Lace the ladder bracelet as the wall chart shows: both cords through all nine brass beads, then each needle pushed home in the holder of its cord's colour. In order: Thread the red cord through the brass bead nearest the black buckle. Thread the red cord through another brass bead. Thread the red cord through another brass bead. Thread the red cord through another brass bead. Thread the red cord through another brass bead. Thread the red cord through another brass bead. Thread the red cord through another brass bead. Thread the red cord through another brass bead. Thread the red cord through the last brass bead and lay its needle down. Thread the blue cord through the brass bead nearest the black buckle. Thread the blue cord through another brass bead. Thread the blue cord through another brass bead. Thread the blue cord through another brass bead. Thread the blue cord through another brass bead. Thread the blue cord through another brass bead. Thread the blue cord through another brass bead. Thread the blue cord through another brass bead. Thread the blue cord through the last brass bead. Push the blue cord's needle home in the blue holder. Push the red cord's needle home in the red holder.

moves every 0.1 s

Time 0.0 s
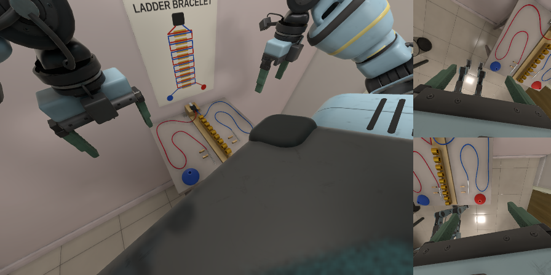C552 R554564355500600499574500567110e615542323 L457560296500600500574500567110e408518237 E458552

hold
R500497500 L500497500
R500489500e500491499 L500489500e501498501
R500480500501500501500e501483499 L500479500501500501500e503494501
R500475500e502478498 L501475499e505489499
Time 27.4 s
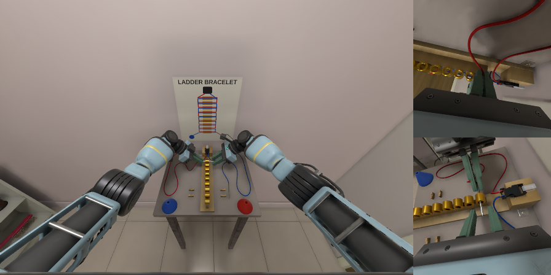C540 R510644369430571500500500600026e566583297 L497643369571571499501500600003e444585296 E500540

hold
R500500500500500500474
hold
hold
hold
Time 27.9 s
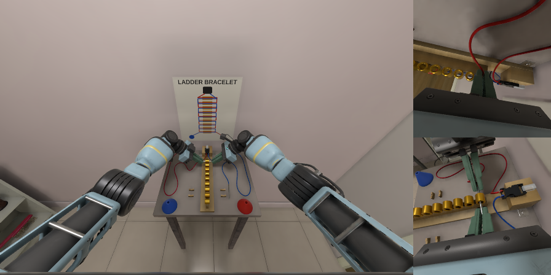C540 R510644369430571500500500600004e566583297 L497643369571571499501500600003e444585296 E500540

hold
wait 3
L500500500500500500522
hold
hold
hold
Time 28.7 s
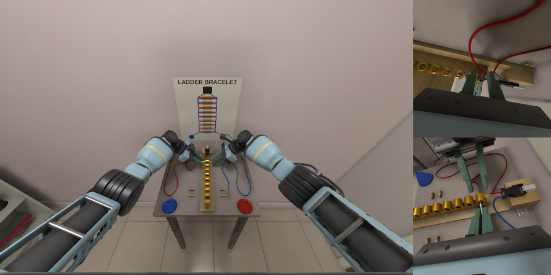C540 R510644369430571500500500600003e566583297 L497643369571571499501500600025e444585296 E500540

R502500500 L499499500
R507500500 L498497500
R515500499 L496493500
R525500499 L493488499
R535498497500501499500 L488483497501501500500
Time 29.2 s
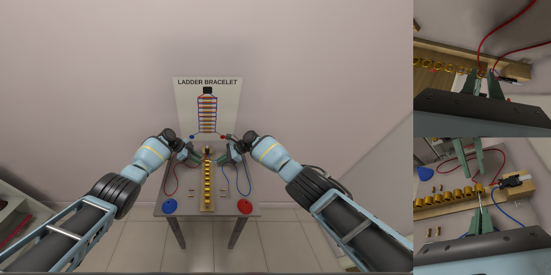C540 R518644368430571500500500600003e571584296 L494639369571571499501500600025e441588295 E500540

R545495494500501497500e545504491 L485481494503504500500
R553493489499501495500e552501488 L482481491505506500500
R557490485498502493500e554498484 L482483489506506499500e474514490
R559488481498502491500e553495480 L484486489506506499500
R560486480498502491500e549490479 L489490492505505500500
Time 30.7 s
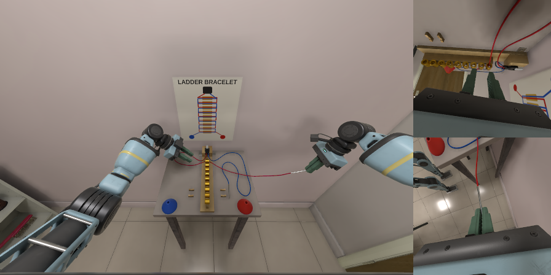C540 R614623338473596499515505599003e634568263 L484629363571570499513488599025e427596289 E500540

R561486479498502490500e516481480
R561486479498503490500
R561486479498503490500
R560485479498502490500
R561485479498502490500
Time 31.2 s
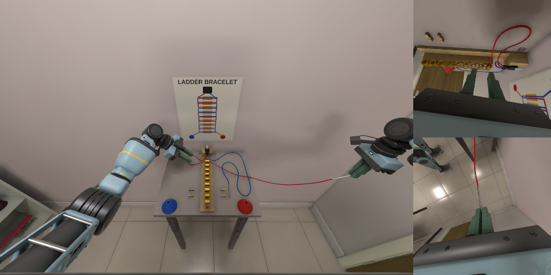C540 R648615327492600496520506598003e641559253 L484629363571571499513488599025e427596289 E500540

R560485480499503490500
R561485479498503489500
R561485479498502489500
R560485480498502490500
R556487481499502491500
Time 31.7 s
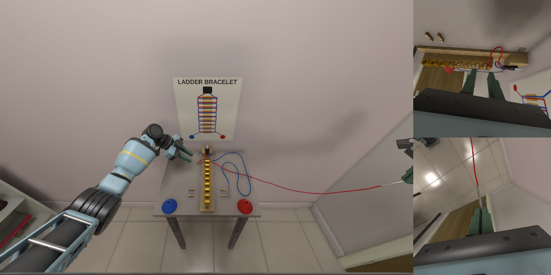C540 R681607315510599493525505597003e643555249 L484629363571571499512488599025e427596289 E500540

R550488483499502493500
R541491487499501495500
R530494491500500496500
R518497495500500498500
R510498498
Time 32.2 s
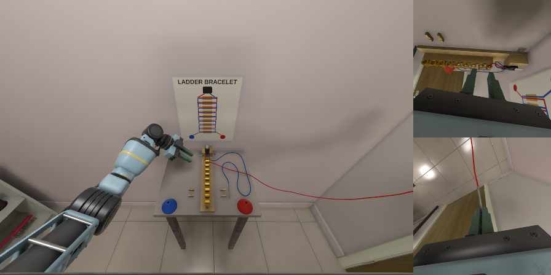C540 R698603309516598492527504596003e642553253 L484629363571571499513488599025e427596289 E500540

hold
hold
hold
hold
hold
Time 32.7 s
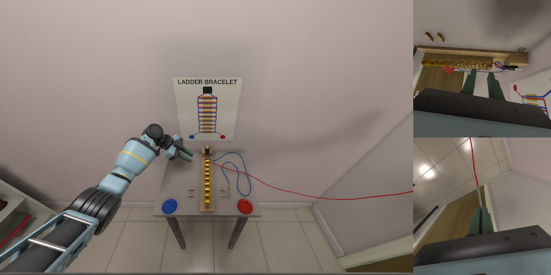C540 R699603310516598492527504596003e641553254 L484629363571571499513488599025e427596289 E500540

R493501501500502500500
R484503501499503501500e504498490
R470504502498505503500
R457505503498508504500
R445508505497511505500
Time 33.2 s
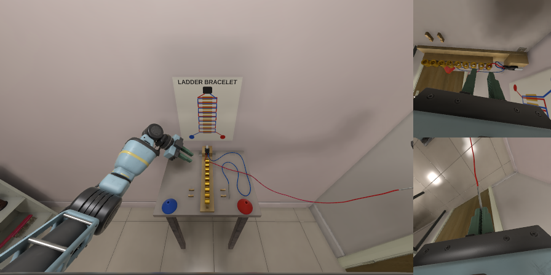C540 R683605311512599488536507593003e643553249 L484629363571571499513488599025e427596289 E500540

R438509505497512506500
R434509506496512506500
R435509505496512506500
R435509506497513507500
R434509506497513507500
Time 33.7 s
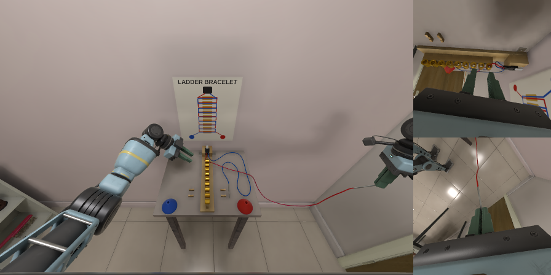C540 R648610314498598481556517581003e644556247 L484629363571571499513488599025e427596289 E500540

R434509506496512507500e496506510
R433509507496512506500
R434509507497513506500
R433509507497513506500
R435509507497512506500
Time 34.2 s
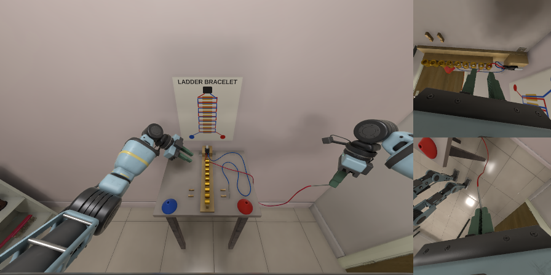C540 R612615317483596477570528565003e641561253 L484629363571571499513488599025e427596289 E500540

R435509507497512506500
R435509507497513507500e487512519 L500500500
R435509508497513507500 L501499500501501500500
R436508512497514507500 L506499498503503500500
R437509516496515509500 L512499496504505500500
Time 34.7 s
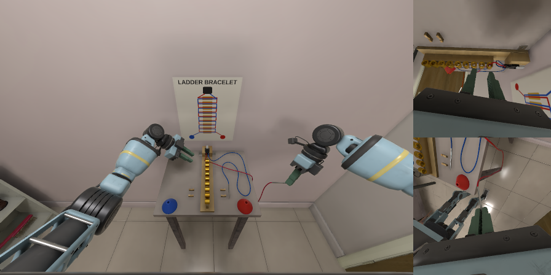C540 R577620322465591478580541544003e633569265 L486629363571571499515486598025e428596289 E500540

R440506523497517511500 L520496495507508500500
R442505529498518512500 L526494493510510500500
R442505533498519513500e475516521 L530494491512512500500
R443505535498520513500 L531494491513513499500
R446505534498519513500 L532494492513514499500
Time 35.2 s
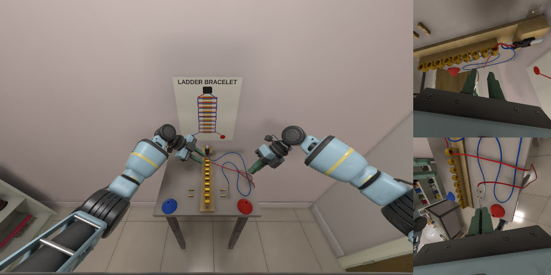C540 R545623338440579489578561513003e619579277 L501625359571570499535466587025e433598288 E500540

R450505532499517512500 L532494492513513500500
R457507525500513508500 L531496492512512500500
R464507518500509505500 L529499493510510500500
R473507511500505503500 L525503495507507500500
R482507505 L521508497505504499500
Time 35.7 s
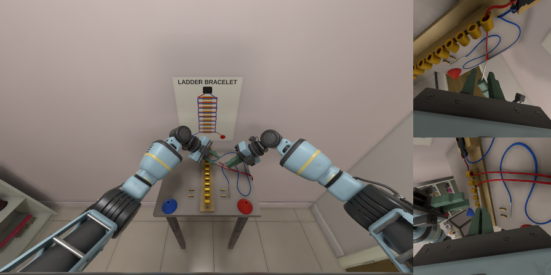C540 R525627349430571500571570499003e605586283 L516625355571570499550451572025e440598288 E500540

R489505501 L516511498502502499500
R494502501 L512512499
L509508500
L505505501
L502502501
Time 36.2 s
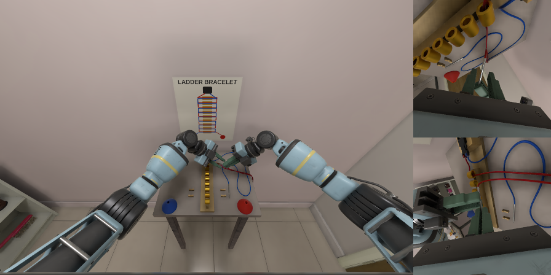C540 R522628349430572500572570499003e603587284 L521630355571570499550450571025e445598288 E500540

hold
hold
hold
L500500500500500500475
hold
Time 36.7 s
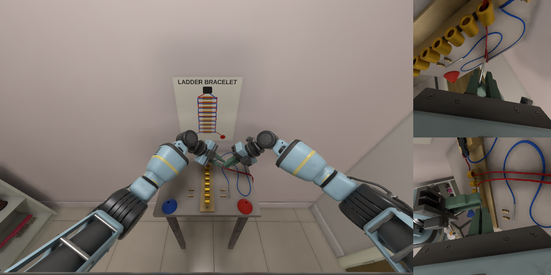C540 R522628349430572500572570499003e603587284 L521630355571570499550450571009e445598288 E500540

hold
L500500500
hold
hold
R500500500500500500521
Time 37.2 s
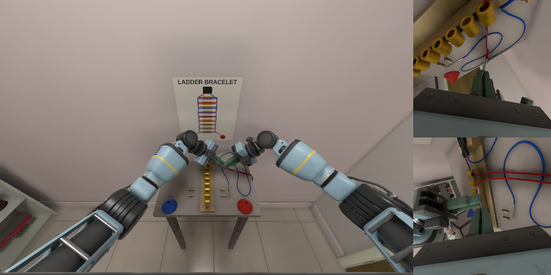C540 R522628349430572500572570499003e603587284 L521630355571570499550450571003e445598288 E500540

hold
hold
hold
hold
R503497500500500501500
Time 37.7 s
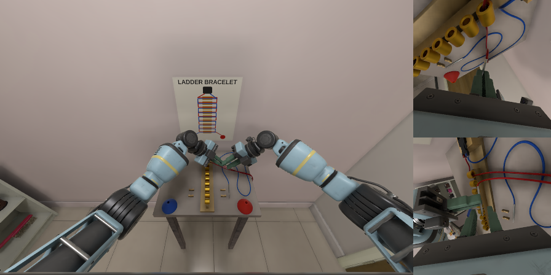C540 R523628349430571500571570499024e603587284 L521630355571570499550450571003e445598288 E500540

R507494500 L500500500501501501500
R508493506 L500500499509509501500
R506493513 L500500499519519500500
R503495518 L499501500528528500500
R502498520e488492511 L499500501533534500500
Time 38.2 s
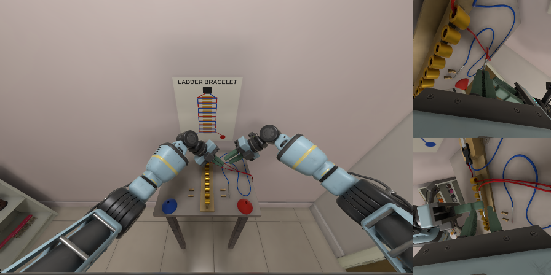C540 R526624355429571500571571499024e602585286 L521630355571571499567433532003e444598288 E500540

R500501517e488493510 L500500501535536499500
R498502514 L500500500537537499500
R496505508 L500500499536536500500
R495505504 L500499500534534500500
R495506501 L500500501527528499500
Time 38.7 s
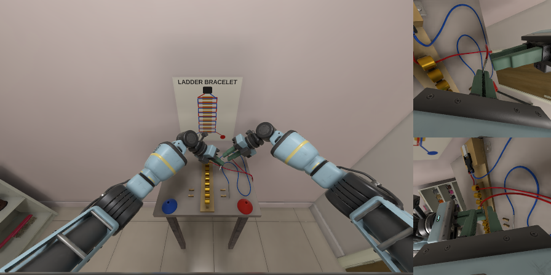C540 R524626360430571500571570499024e596583290 L521630355571571499558441444003e442596290 E500540

R495505500 L500501500520520500500
R497503499 L500500500511511500500
hold
hold
hold
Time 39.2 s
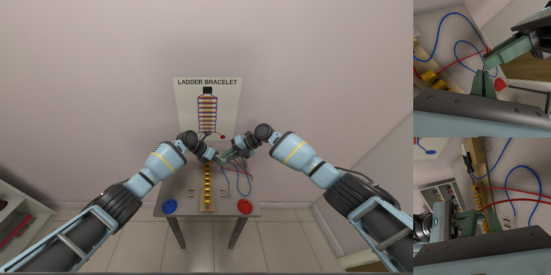C540 R523627360430571500571570499024e595584290 L521630355571570499549450429003e441595290 E500540

hold
hold
R500500500500500500476
hold
hold
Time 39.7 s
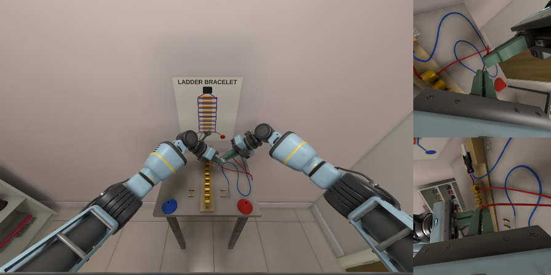C540 R523627360430571500571570499004e595584290 L521630355571570499549449429003e441595290 E500540

hold
hold
hold
L500500500500500500523
hold
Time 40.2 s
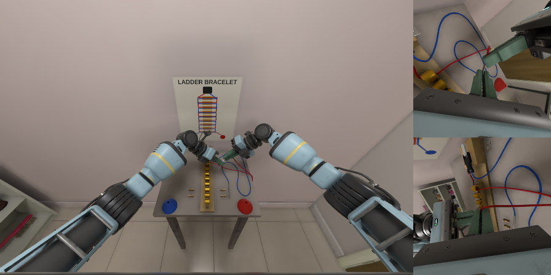C540 R523627360430571500571570499003e595584290 L521630355571570499549449429012e441595290 E500540

hold
hold
hold
L498498500
R500500500499501500500 L496496500
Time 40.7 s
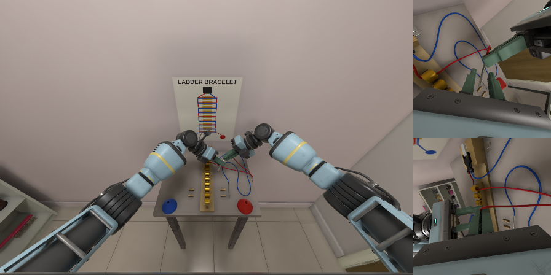C540 R523627360430571500571570499003e595584290 L521629355571570499549450429026e441595290 E500540

R501502501496504500500 L490495501502502500500
R502503501493507500500 L484494503505505500500
R502505500488512500500 L477495506510509500500
R503507500483517500500 L472497508514513500500
R504509501479521500500 L468503509516517500500
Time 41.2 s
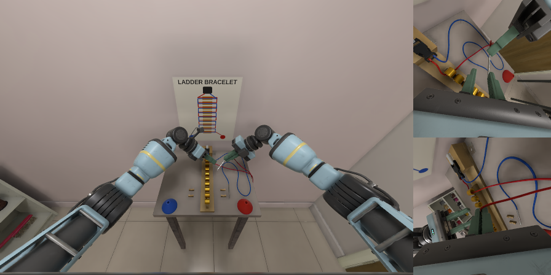C540 R524630360430571500568567468003e595584290 L509627358571571500536463414026e434595290 E500540

R503509502477522500500 L469508510518519500500
R503510501476523500500 L472513509518518500500
R503511501476524500500 L476516507516515500500
R502513501477524500500 L482519505513512500500
R501513501477524500500e497501501 L485521505510510500500
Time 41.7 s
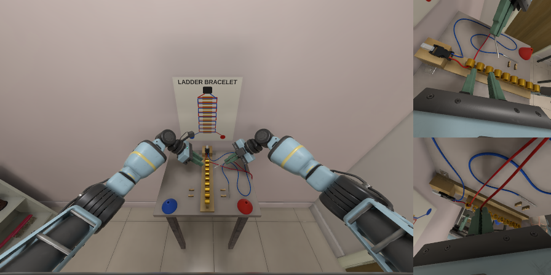C540 R526636361430571499541540418003e593586290 L496636362571570500509490401026e429595290 E500540

R500514502476523500500e495499502 L489520504508508500500
R499513503477523500500 L492517503507507500500
R499513501479521500500 L494513501504505500500
R499510501482518500500 L496506501503503500500
R500508501487513500500 L498503500
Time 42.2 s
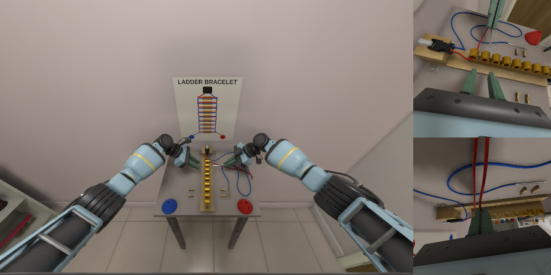C540 R525643361429571499505504400003e589586291 L493642363571570499499500400026e430594290 E500540

R500505501492508500500
R500503500496504500500
hold
hold
hold
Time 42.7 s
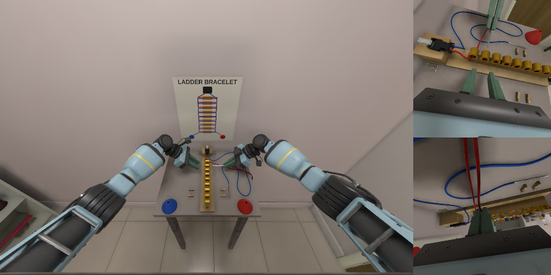C540 R525644361429571499500499400003e588587291 L493642363571570499499500400026e430595290 E500540

hold
hold
hold
hold
hold
